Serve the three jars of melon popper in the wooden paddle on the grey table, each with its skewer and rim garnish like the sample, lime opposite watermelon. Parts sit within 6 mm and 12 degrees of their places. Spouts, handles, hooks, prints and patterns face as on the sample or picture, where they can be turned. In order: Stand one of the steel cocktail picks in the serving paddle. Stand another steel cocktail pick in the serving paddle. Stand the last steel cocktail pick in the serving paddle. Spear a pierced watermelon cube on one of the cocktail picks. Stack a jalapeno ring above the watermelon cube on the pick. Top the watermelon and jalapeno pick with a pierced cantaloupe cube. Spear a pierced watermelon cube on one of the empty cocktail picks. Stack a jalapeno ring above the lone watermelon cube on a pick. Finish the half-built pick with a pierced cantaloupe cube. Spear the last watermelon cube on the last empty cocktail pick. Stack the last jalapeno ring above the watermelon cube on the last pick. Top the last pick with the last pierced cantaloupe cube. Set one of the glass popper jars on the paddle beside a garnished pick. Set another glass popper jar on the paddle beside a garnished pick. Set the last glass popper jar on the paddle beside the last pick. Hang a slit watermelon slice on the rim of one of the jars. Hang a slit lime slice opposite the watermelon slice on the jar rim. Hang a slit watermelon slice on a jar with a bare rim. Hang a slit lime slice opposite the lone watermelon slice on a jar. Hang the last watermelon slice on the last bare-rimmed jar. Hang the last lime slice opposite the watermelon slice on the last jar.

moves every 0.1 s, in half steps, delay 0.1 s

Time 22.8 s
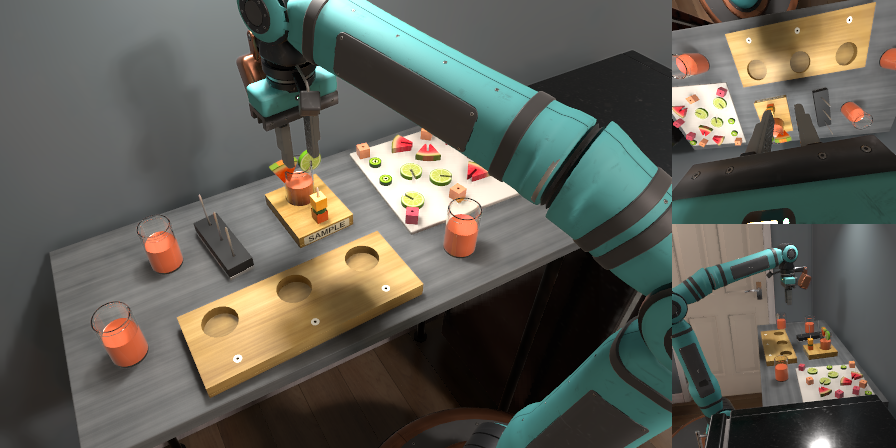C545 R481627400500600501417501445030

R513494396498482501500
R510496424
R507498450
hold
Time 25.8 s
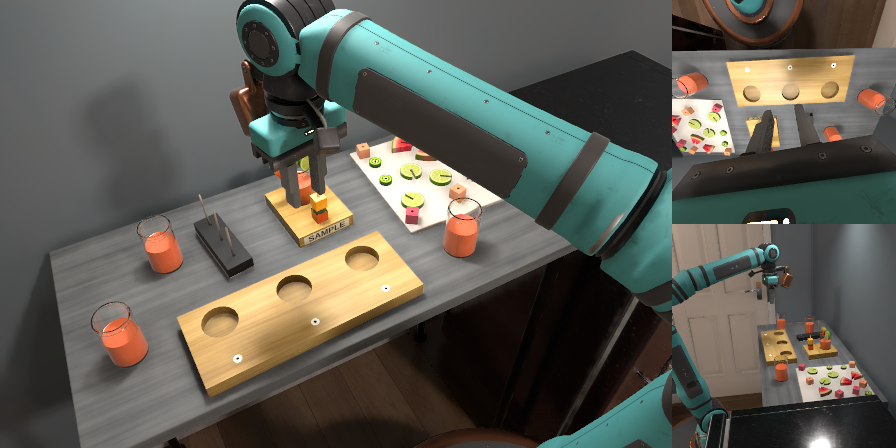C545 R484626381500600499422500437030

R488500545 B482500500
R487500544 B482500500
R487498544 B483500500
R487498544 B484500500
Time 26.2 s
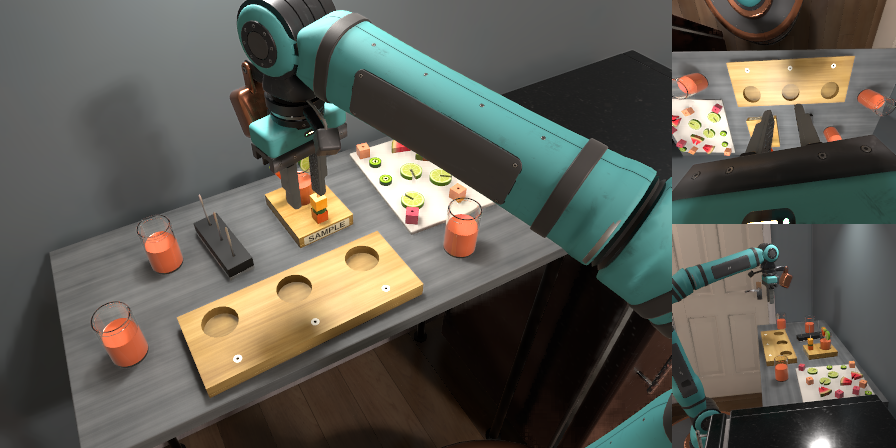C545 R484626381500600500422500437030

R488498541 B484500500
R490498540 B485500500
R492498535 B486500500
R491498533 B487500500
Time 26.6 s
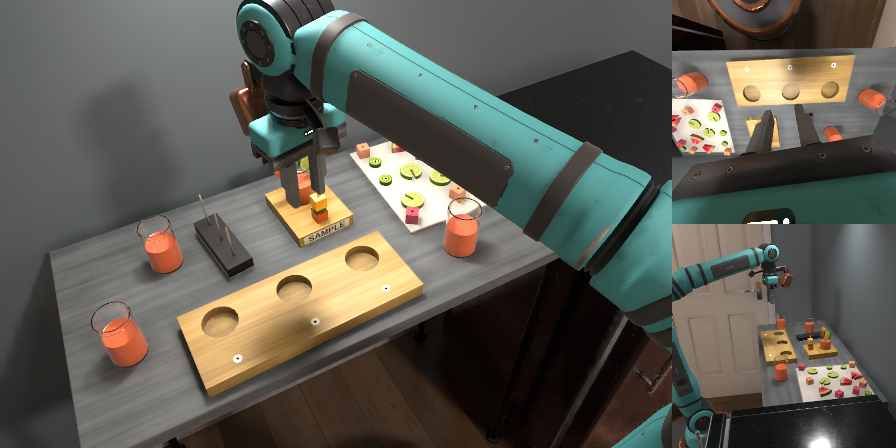C545 R484626381500600500422500437030

R492500530 B488500500
R492498526 B489500500
R495498522 B491500500
R495498518 B493500500
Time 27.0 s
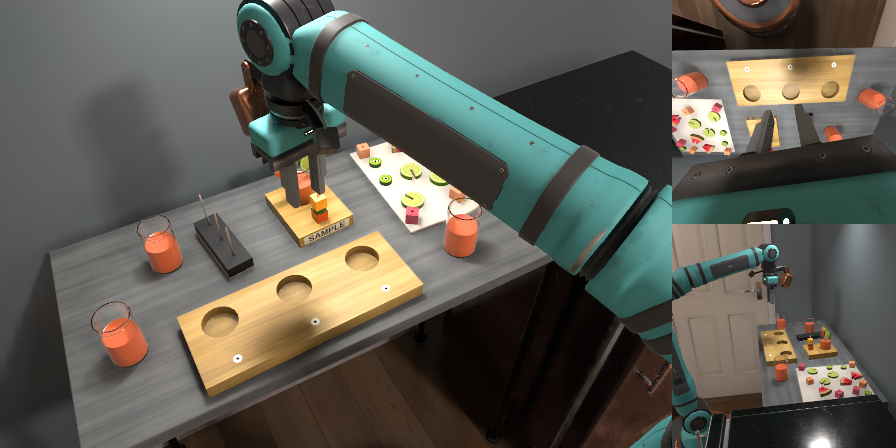C545 R484626382500600500422500437030

R496498515 B495500500
R498498510 B497500500
hold
hold
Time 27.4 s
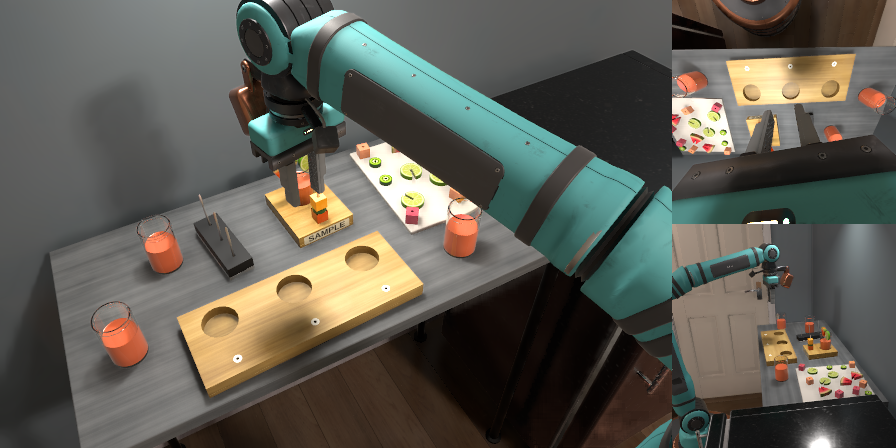C545 R484626382500600500422500437030

hold
hold
R490506507
R475516516500502500500
R446536536500506500500
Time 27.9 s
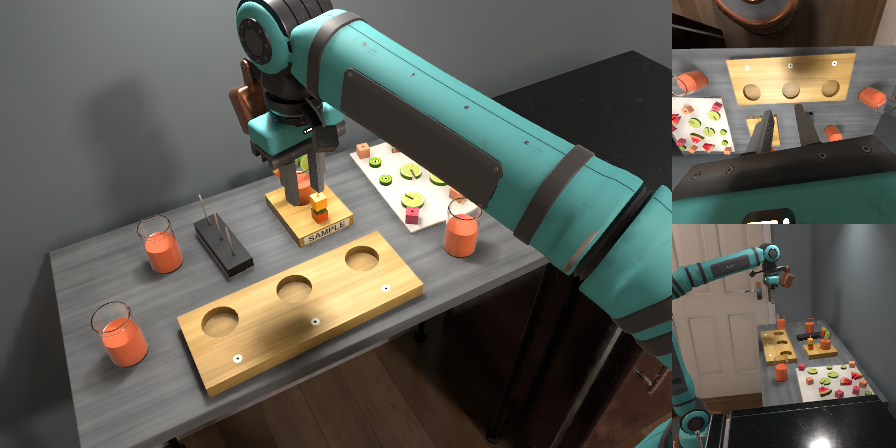C545 R484626382500600500422500437030

R422554555500510500500
R400572570500514500500
R385582579500518500500
R380586583500520500500
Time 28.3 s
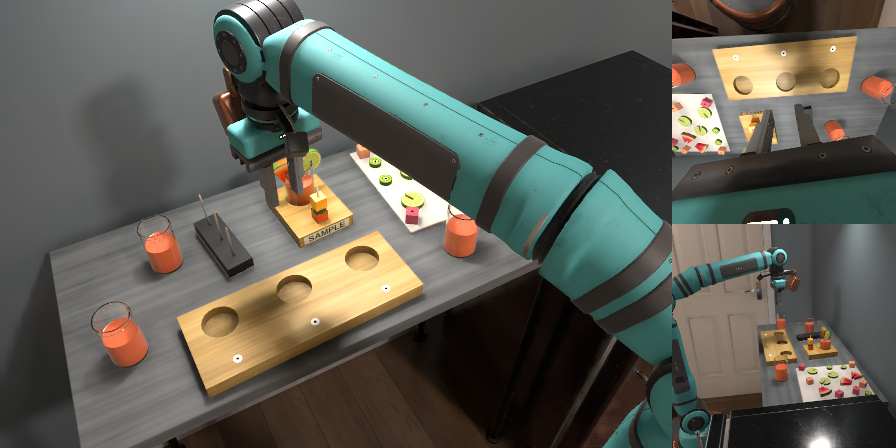C545 R474633389500600500420500440030

R380584583503520501500
R392578576503516501500
R407566564503514501500
R430550549
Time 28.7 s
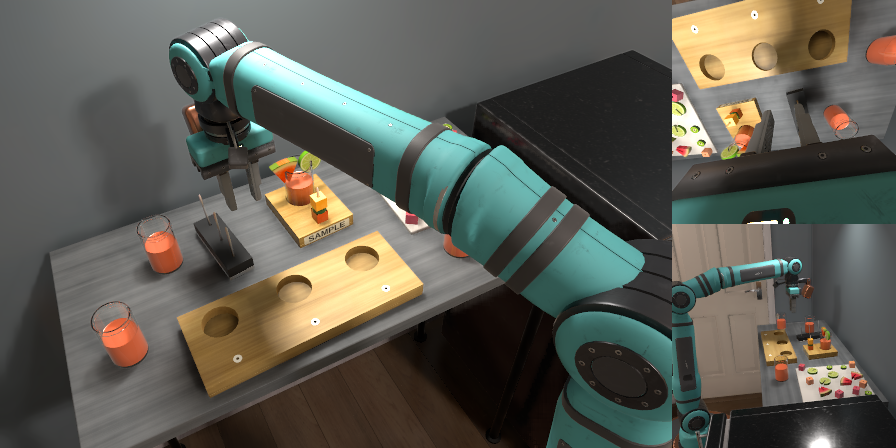C545 R456646402501600500414500448030

R450534535
R472520520
hold
hold
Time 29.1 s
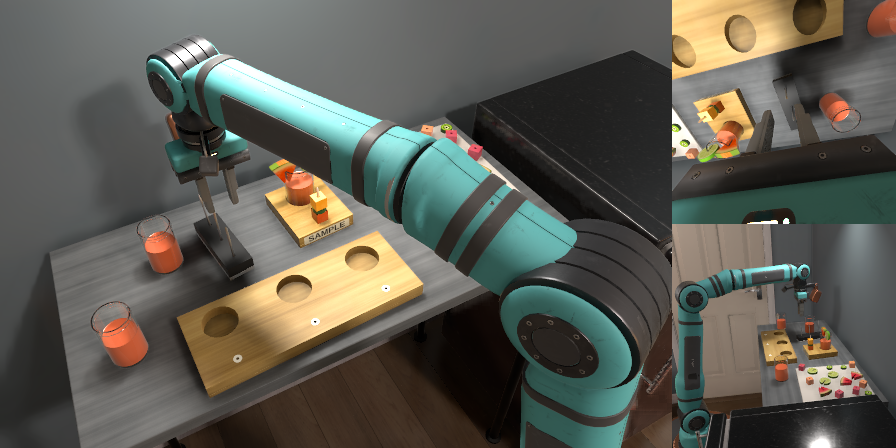C545 R446653408500600500412501452030

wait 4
R504496500
hold
hold
R504510498
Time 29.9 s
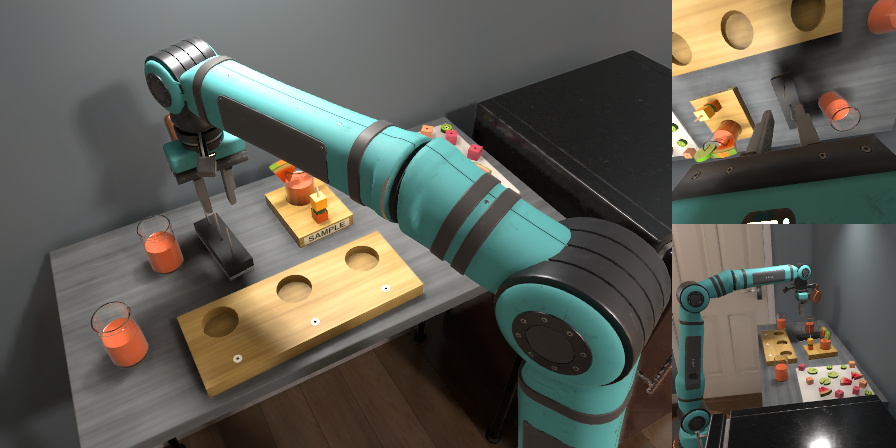C545 R445654409500600501412500452030

R502528499498502501500
R502554499
R502572499
R504578498
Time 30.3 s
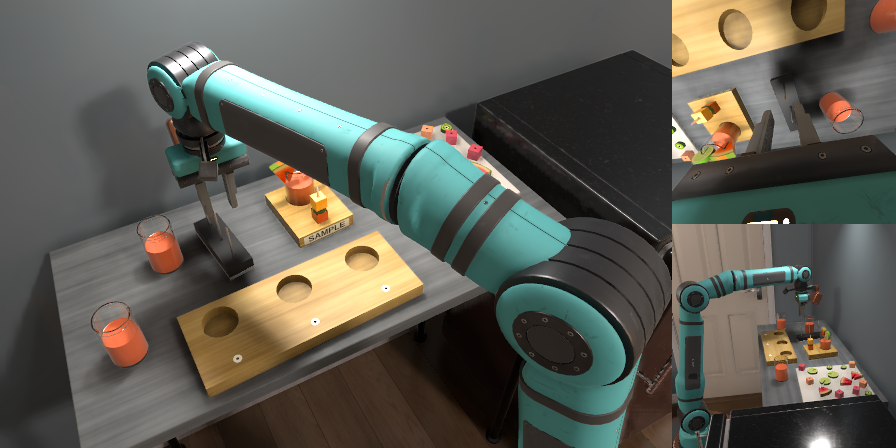C545 R445657409500600500412500452030

R504574498
R504558498
R504544498
R502526499
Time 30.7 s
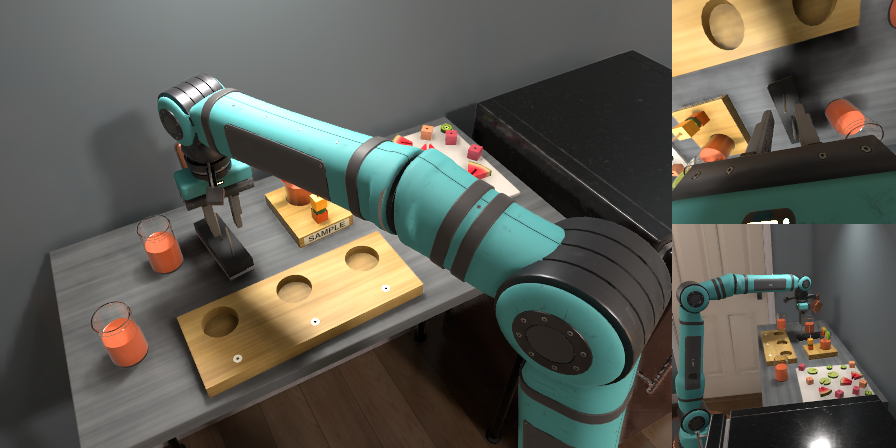C545 R446669409500600500412500453030

hold
hold
hold
hold
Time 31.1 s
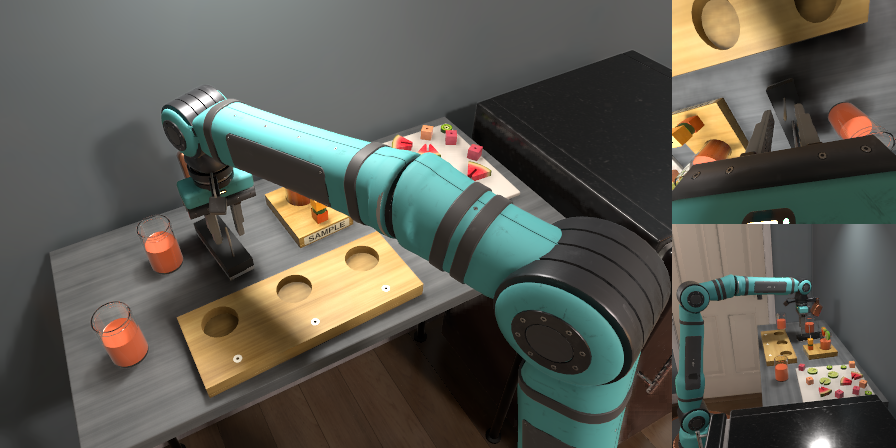C545 R445672409500600500412500453030

R502498499500500500470
hold
hold
hold
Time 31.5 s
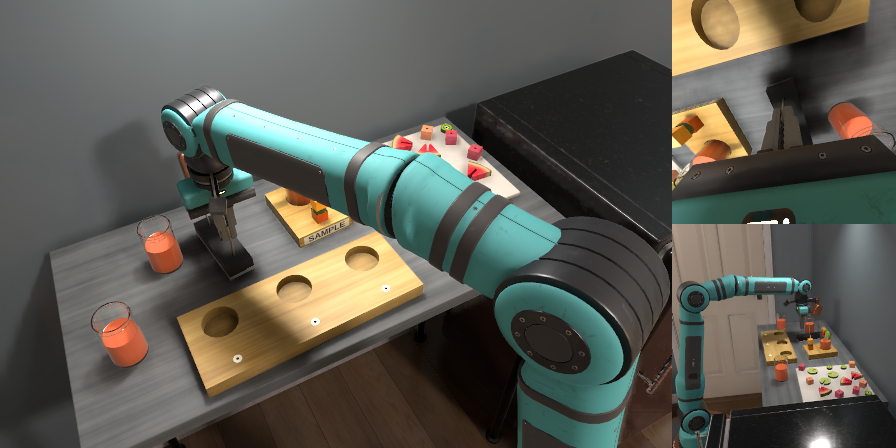C545 R445672409500600500412500453003

R504494498
R504478498
R505458497
R510440498
R522432494
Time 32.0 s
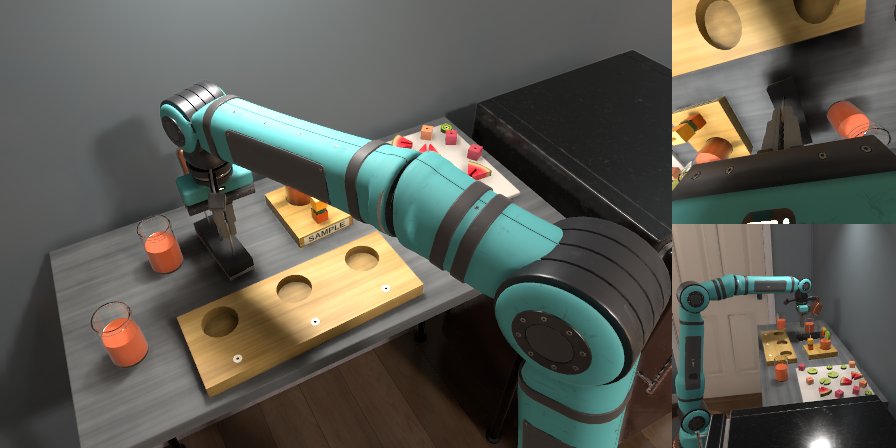C545 R446669409500600500412500453003

R557440484
R595452471
R635468458497500499500
R664480449
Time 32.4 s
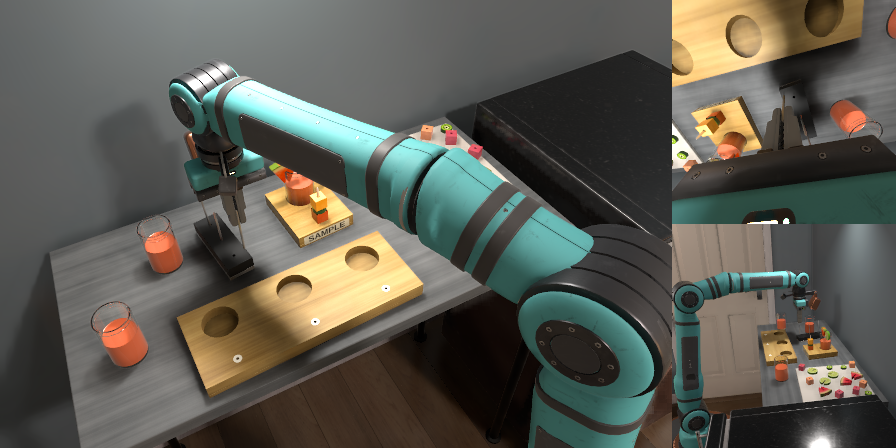C545 R454661407500600500412500452003

R677492445
R683498442498498496500
R683502442
R679504444498498496500
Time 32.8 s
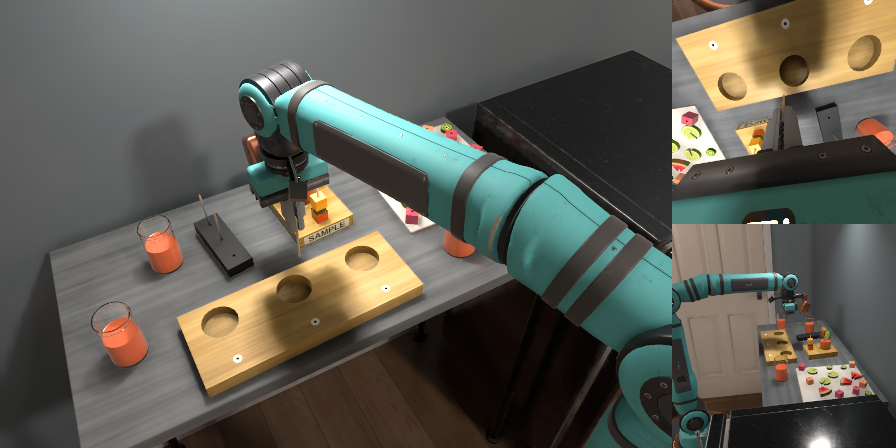C545 R479660399500600498412499452003

R666504448
R644502454
R612502465499500498500
R579502476
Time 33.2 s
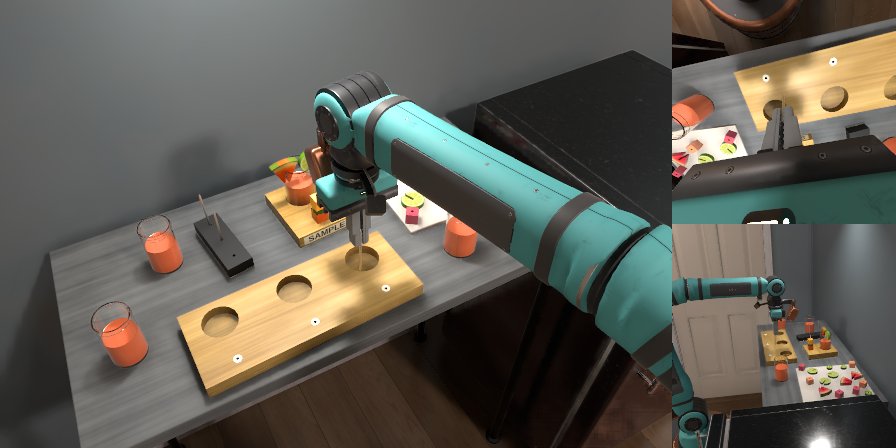C545 R504660392501600497412499452003

R548500484
hold
hold
hold
